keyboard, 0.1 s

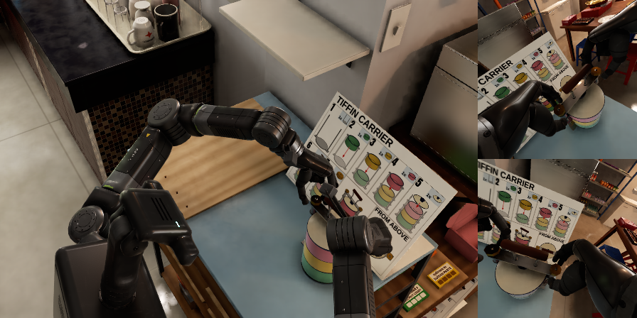R 270 890 589, -13 96 26, 91 0 42, 33, tips 14 23 124, 24 71 125, 6 70 126, -10 41 59, -22 40 53. L 192 892 714, 4 96 -29, -99 0 -15, 32, tips 15 -23 124, 24 -71 126, 6 -70 125, -10 -41 60, -22 -41 53. Base. Camera 1088, 1 73 69, 100 -1 0

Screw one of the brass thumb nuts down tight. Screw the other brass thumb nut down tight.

R> e1 ring 0 0 3 little 1 0 2 L> s1 q9 x1 index -1 1 -1 ring 0 1 2
